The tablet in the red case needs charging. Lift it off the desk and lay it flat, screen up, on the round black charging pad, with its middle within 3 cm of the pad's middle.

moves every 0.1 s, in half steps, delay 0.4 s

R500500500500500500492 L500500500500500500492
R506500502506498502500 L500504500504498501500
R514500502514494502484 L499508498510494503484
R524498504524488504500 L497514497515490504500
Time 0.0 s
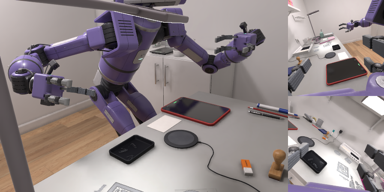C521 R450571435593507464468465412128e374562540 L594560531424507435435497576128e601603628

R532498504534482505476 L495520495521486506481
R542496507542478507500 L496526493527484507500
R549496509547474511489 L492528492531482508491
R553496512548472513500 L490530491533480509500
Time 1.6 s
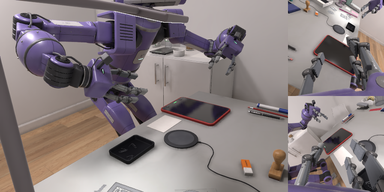C521 R493570447575536555520567429064e396525481 L585579524452549427419443515064e607583647

R594536565499496543500 L478526490527484509500
R584544564491506541500 L476526489527484509500
R573550561484516537500 L476526487527482509500
R556550552480522534500 L475530485527480509500
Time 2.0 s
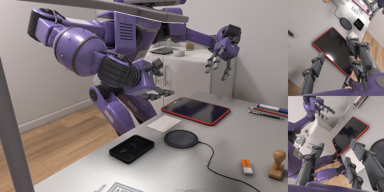C521 R515574458551543575510583445064e419522464 L581585521459561433422438491064e612575643

R544550545480526530500 L475532487528480512500
R532550535479528525500 L475534487530482512500
R524548527480528521500 L476536487528482512500
R517546521483526516500 L480536488524484511500
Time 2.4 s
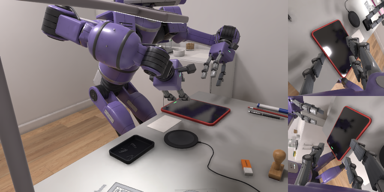C521 R533585472539562569481578440064e433520457 L576591519462572441430437468064e616573635

R512548518487522511500e512506495 L486534492518488509500
R507546512490516508500 L491528495513492506500
R503538505 L494524498
R502522501 L498516499
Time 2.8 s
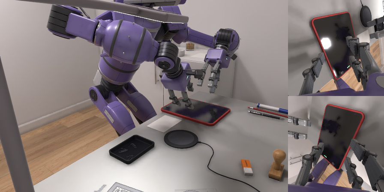C521 R540596480536578551455562436064e438518456 L571599516463580452442440445064e618575623

hold
hold
R498502499 L500502500
R500512500 L501512498
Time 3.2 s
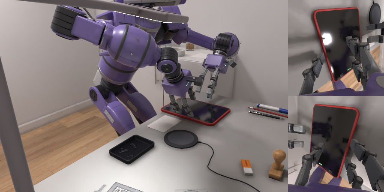C521 R541605482537583543446556437064e442519455 L569605515463582457447443437064e618578618

R502522501 L499522496
R504524501 L499524498
R501520502 L499520498
R501514502 L497514497
R503510503 L497508497
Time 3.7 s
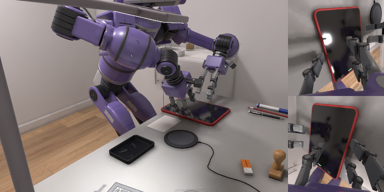C521 R541607482537583543446556437064e442519455 L569607515463582457447443438064e617579618

R506504508 L496504493
R510500511 L490502489
R511500513 L487500486
R513498514 L487498486
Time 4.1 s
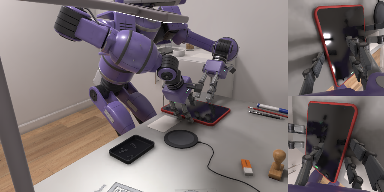C521 R542611483537583543446556437064e445520454 L568611514463582457447443438064e616582618

R513492514 L487492486
R513482514 L487482486
R510464515 L487464488
R510450515505500495506 L486450490493500504506
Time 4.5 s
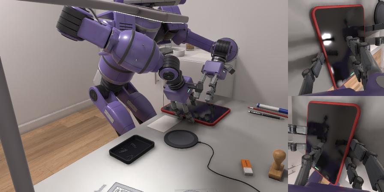C521 R543611484536583542446556437067e447519454 L567611512464583457446444437066e616582616

R510452515 L487450488
R511464513 L489462489
R511478513 L489476489
hold
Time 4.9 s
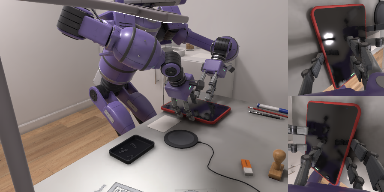C521 R543608484535584541445554436068e446518454 L567608512465584459445446436068e617580613

hold
hold
hold
hold
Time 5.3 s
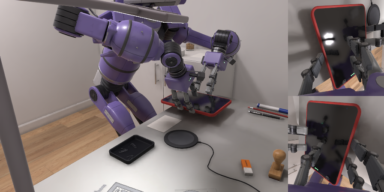C521 R543601484535584541445554436068e444517455 L567601512465584459445446436068e619577611

R504494499 L481494472492502506500
R497492481505502495500 L476492452492504506500
R488492461506504493500 L469490432495506505500
R482492445506506493500 L463490415493506504500
R476492434505506495500 L458490402492508506500
R474492427505508495500 L456490395492508506500
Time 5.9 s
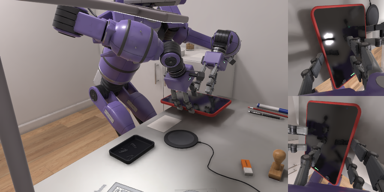C521 R542601482535584540445553436068e443517455 L566601510464584459445446436068e619577609

R473492422506508493500 L457490391492508506500
R471494422506508493500 L455492391492508506500
R473496422503508495500 L452494392492508506500
R475500423503506495500 L454496392492506506500
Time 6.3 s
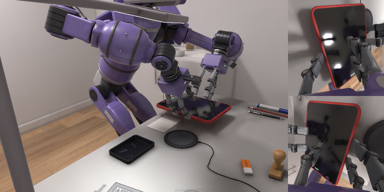C521 R536600467537584539442554439068e436518457 L561600493463584462442446439068e616578591

R478504428503506495500 L455500399492506506500
R480510437503506495500 L458506408492506506500
R487520455503504495500 L463518428492506506500
R495528472503504495500 L471526447
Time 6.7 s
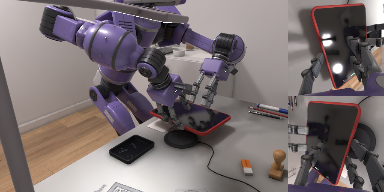C521 R527599446540584537438554443068e431520458 L554600471460584464439446442068e609577570

R504530493 L478528467
R511528505 L482524483
R513520512 L484518490495500505500
R511510511 L485510494
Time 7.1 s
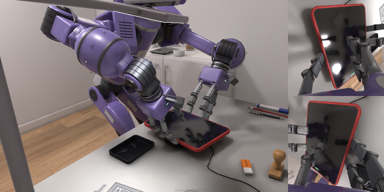C521 R521604431542584535436554446068e433520457 L549604455458584465436446445067e601575555

R511502511 L483502493
hold
hold
R505500505505498495510 L492502500494502507510
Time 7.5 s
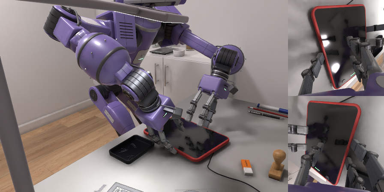C521 R520610429542584534435554446067e436520456 L549610453459584465436446445067e598578553

R496500499505498495505 L500500506494502507505
R491494495 L506496510497500505500
R486486492502500499524 L511486511498498501525
R482472491 L513470514
R477460494501500498540 L507458520499500502540
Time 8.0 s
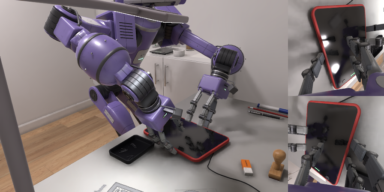C521 R520610429542584535436555446066e436520456 L549610453458584464436445446065e598578554

R461452506501500498540 L493452533499500502540
R445452518500500500540 L479452546500500500540
R446462525500500500523e436506530 L471462546500502500540
R457476522e452506524 L476476537502502501525
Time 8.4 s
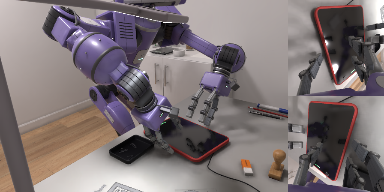C521 R517606428543583536437556447074e434521457 L550606456457582463437443447072e601578557

R478492513e476504512 L487492519
hold
R500502500
hold
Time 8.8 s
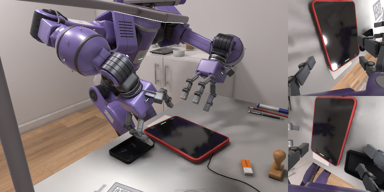C521 R507596431544582536437557447128e420522463 L547596465457582462437442447112e605575561

hold
R500500500
L500500500
hold
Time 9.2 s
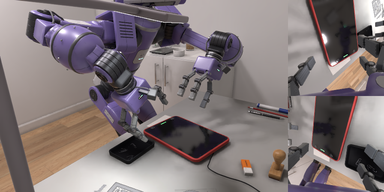C521 R504595432544582536437557447128e417523464 L545595467456582463437443447112e605575561

hold
hold
hold
hold
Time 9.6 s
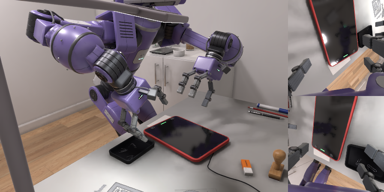C521 R504595432544582536437557447128e417523464 L545595467456582463437443447128e605575561

hold
hold
hold
hold
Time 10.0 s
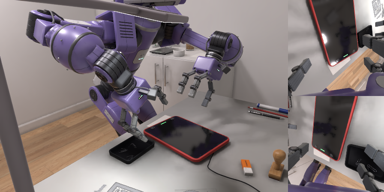C521 R504595432543582536437557447128e417523464 L545595467456582463437443447128e605575561

hold
hold
hold
hold
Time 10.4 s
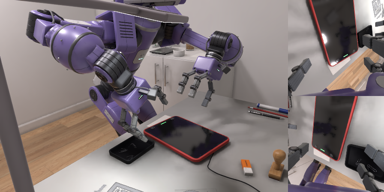C521 R504595432543582536437557447128e417523464 L545595467456582463437443447128e605575561

done
